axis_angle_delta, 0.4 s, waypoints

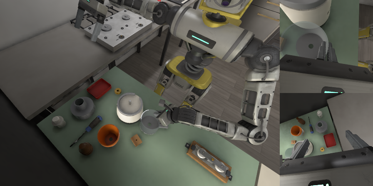R 391 -381 388, 60 -4 -80, -6 -100 0, 110. L 334 17 70, -5 -57 -82, -100 9 0, 6. Base. Camera 635 101 696, -45 -32 -83, -65 76 6

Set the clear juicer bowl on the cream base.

right position: 0.0 0.0 0.0
left position: 0.0 0.0 1.4; gripper: 0.0
base: 0.0 0.0 0.0
